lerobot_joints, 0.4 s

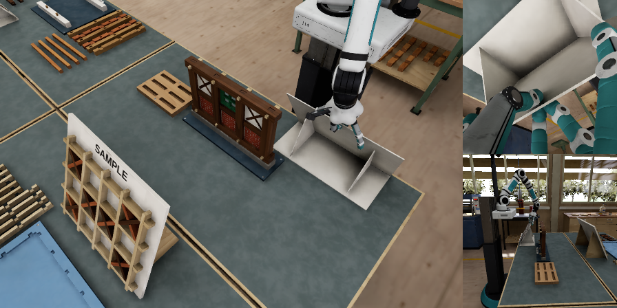R joints -33 31 121 15 46 -159, 346 241 257, -34 0 -94, -94 1 34, 0, tips 0 -7 146, 90 -29 145, 5 6 147, -6 6 146, -89 -29 145. Torso joints 884. Base. Camera 1068 437 1007, -43 -40 -81, -68 74 -1
{"j1.pos": -32.8, "j2.pos": 31.2, "j3.pos": 120.8, "j4.pos": 15.2, "j5.pos": 45.9, "j6.pos": -158.8, "grip.pos": 0, "thumb_x.pos": 0.0, "thumb_y.pos": -7.2, "thumb_z.pos": 145.9, "index_x.pos": 89.9, "index_y.pos": -29.4, "index_z.pos": 144.9, "middle_x.pos": 5.4, "middle_y.pos": 6.2, "middle_z.pos": 146.5, "ring_x.pos": -5.6, "ring_y.pos": 6.4, "ring_z.pos": 146.0, "little_x.pos": -88.9, "little_y.pos": -28.7, "little_z.pos": 144.7, "t1.pos": 884.2, "forward.pos": 0.0, "left.pos": 0.0, "turn_left.pos": 0.0}

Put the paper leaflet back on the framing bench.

{"j1.pos": -32.8, "j2.pos": 31.2, "j3.pos": 120.9, "j4.pos": 15.2, "j5.pos": 45.6, "j6.pos": -158.7, "grip.pos": 3, "thumb_x.pos": 0.0, "thumb_y.pos": -9.5, "thumb_z.pos": 145.6, "index_x.pos": 90.0, "index_y.pos": -29.5, "index_z.pos": 144.9, "middle_x.pos": 6.6, "middle_y.pos": 8.5, "middle_z.pos": 146.0, "ring_x.pos": -6.8, "ring_y.pos": 8.7, "ring_z.pos": 145.6, "little_x.pos": -89.0, "little_y.pos": -28.8, "little_z.pos": 144.7, "t1.pos": 884.2, "forward.pos": 0.1, "left.pos": 0.2, "turn_left.pos": 0.0}
